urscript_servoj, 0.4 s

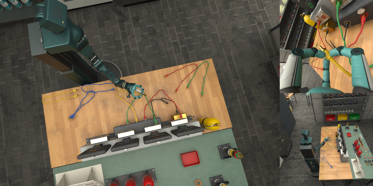R joints 56 4 108 81 -18 105, 444 -407 202, 73 -57 -37, -31 21 -93, 16, tips 0 -12 133, 16 9 135, -16 9 135. Torso joints 639. Base. Camera 376 -567 1482, 3 14 -99, 98 -21 0
servoj([0.9825, 0.0654, 1.8921, 1.4122, -0.3212, 1.8246])
rq_move(228)
set_thumb([0.000, -0.012, 0.133])
set_index([0.016, 0.009, 0.135])
set_middle([-0.016, 0.009, 0.135])
set_torso([0.639])
set_base([0.000, 0.000, 0.0000])

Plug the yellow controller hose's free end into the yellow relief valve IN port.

servoj([0.9408, 0.1093, 1.8539, 1.7048, -0.0396, 1.4530])
rq_move(254)
set_thumb([0.000, -0.013, 0.134])
set_index([0.002, 0.004, 0.124])
set_middle([-0.002, 0.004, 0.125])
set_base([0.000, 0.000, -0.0002])
